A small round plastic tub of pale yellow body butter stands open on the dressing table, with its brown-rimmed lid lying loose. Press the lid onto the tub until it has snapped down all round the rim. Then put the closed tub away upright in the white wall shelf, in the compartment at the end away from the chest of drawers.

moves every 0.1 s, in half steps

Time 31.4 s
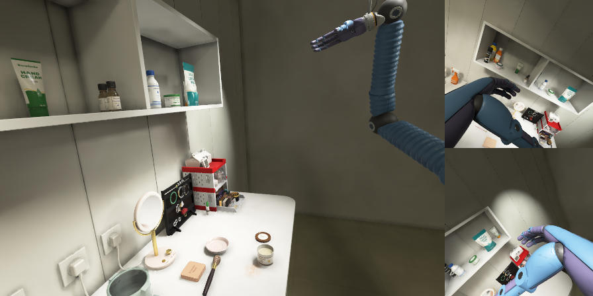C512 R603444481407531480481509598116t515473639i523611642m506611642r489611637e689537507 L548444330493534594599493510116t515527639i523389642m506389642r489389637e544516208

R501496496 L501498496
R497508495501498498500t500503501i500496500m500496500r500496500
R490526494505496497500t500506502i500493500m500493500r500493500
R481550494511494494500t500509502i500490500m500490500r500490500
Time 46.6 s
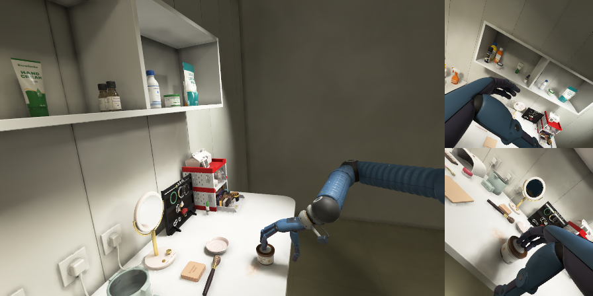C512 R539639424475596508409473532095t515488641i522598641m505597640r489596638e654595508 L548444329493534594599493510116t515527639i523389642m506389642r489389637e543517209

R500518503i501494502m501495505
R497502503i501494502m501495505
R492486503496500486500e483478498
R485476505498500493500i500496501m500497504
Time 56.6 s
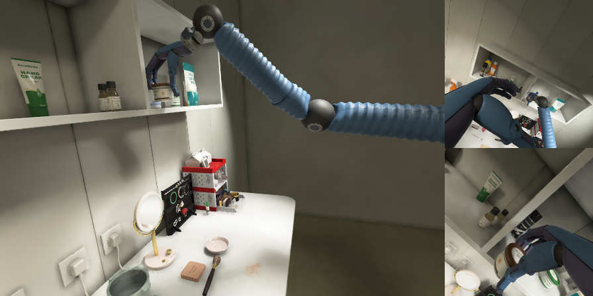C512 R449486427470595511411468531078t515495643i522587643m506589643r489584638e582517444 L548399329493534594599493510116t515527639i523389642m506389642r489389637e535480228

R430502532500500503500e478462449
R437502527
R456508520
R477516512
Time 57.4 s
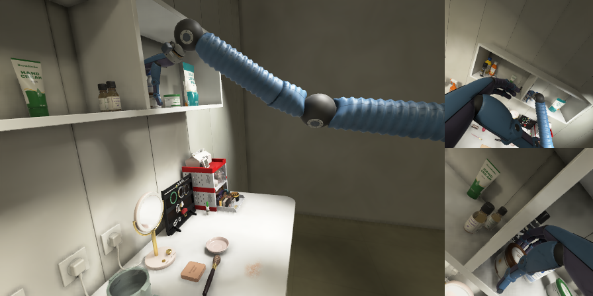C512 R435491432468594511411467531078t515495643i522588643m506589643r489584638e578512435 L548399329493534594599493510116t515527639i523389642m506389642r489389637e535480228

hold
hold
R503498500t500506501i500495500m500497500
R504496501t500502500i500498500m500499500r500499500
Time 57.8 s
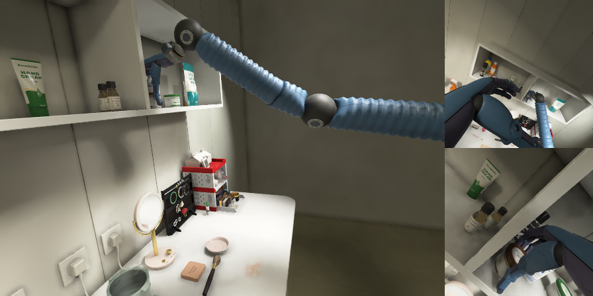C512 R435491432468594511411466531079t514494642i522588643m506589643r489584638e578512435 L548399329493534594599493510116t515527639i523389642m506389642r489389637e535480228

Rt500499500i500501500m500501500r500501500
R504496501t500499502
Rt500499503i500501500m500501500r500501500
Rt500499500i500501500m500501500r500502500
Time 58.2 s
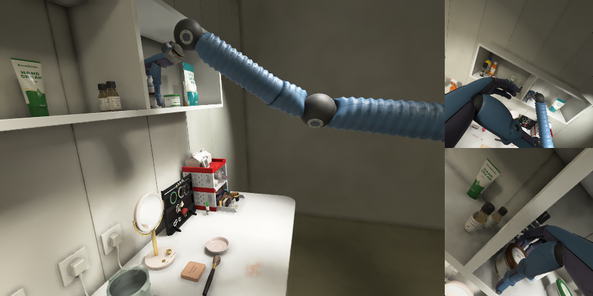C512 R435491432469594511411467531081t515494644i522589643m506590643r489585638e578512435 L548399329493534594599493510116t515527639i523389642m506389642r489389637e535480228

Rt500496498i500503500m500503500r500504500
R504492501t500496498i500505500m500505500r500506500
R503476503t500496499i500505500m500505500r500508500
R507460501r500508500
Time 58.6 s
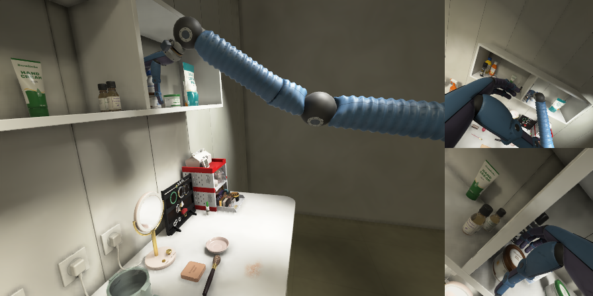C512 R435488433469594511411467531092t514488642i522595643m506595643r489593638e578510434 L548399329493534594599493510116t515527639i523389642m506389642r489389637e535480228

R525454493t500497499
R546460484
R571472477
R589486471t501498498e524542555
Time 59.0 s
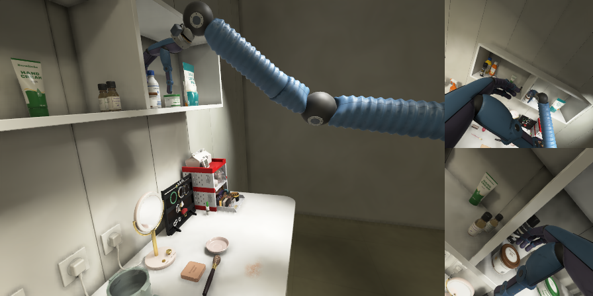C512 R445482428468594512411466531094t514487642i522595643m506596643r489597638e580511439 L548399329493534594599493510116t515527639i523389642m506389642r489389637e535480228

R597496465t501500498e525542556
R598496463
R598494461t500501500i501501500
R598494461
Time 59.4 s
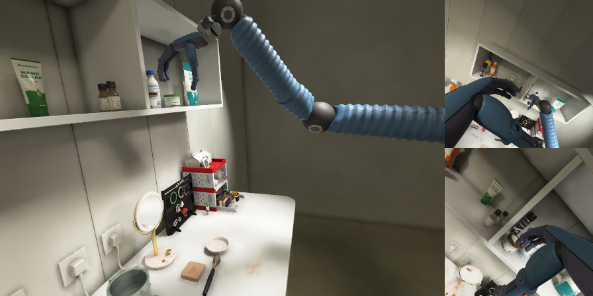C512 R466481420468594512412466531094t515487641i523596643m506596643r489597638e586519451 L548399329493534594599493510116t515527639i523389642m506389642r489389637e535480228

R595494464
R590496467e519516530
R573498474e513514519
R554496483e508508512
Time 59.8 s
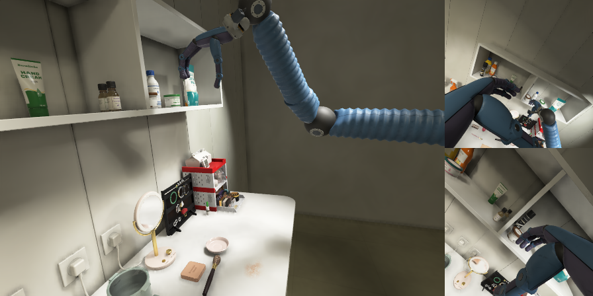C512 R482481414468594511411466531094t515487641i523596643m506596643r489597638e590524457 L548399329493534594599493510116t515527639i523389642m506389642r489389637e535481228

R529492491e503500503
R513502498
hold
hold
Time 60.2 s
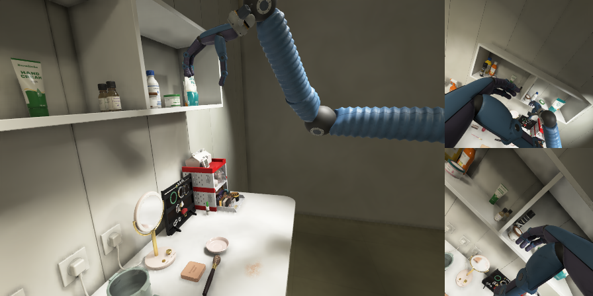C512 R484481413469594511411467531094t515487641i523596643m506596643r489597638e591523458 L548399329493534594599493510116t515527639i523389642m506389642r489389637e535480227

hold
hold
hold
R503494500
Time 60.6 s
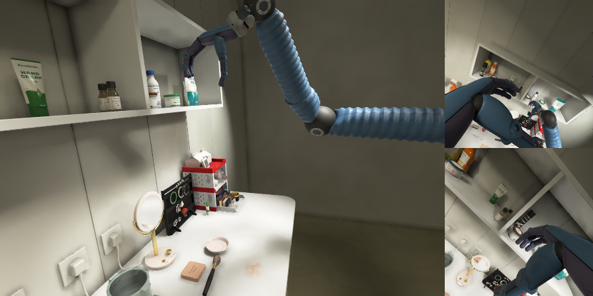C512 R484481413469594511411467531094t515487641i523596643m506596643r489597638e591523458 L548399329493534594599493510116t515527639i523389642m506389642r489389637e535480227

R503494500
hold
hold
hold
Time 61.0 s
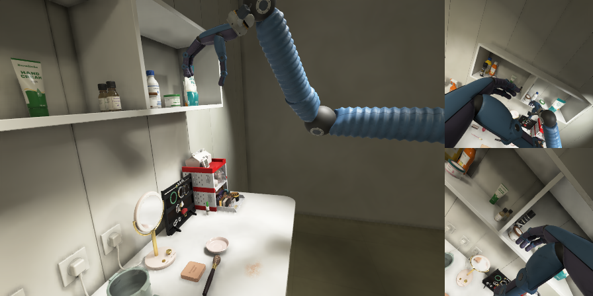C512 R484481413469594511411467531094t515487641i523596643m506596643r489597638e590523458 L548399329493534594599493510116t515527639i523389642m506389642r489389637e535480227

hold
hold
hold
hold
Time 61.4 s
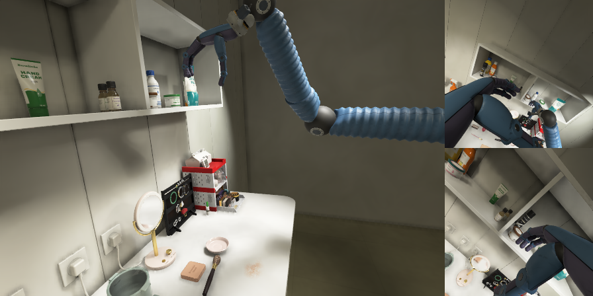C512 R484481413469594511411467531094t515487641i523596643m506596643r489597638e590523458 L548399329493534594599493510116t515527639i523389642m506389642r489389637e535480227

hold
hold
hold
hold
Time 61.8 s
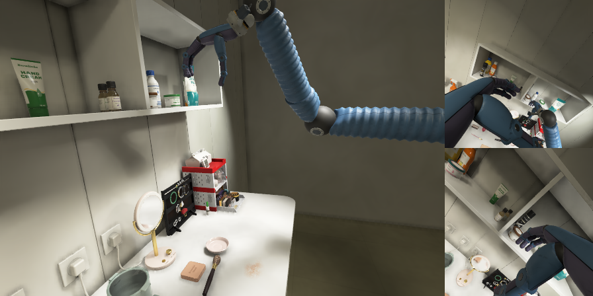C512 R484481413469594511411467531094t515487641i523596643m506596643r489597638e590523458 L548399329493534594599493510116t515527639i523389642m506389642r489389637e535480227

hold
hold
hold
hold
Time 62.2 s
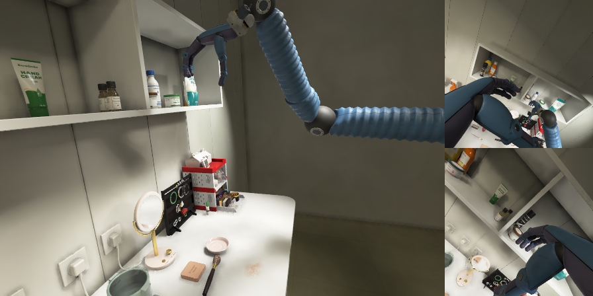C512 R484481413469594511411467531094t515487641i523596643m506596643r489597638e590523458 L548399329493534594599493510116t515527639i523389642m506389642r489389637e535480227

done
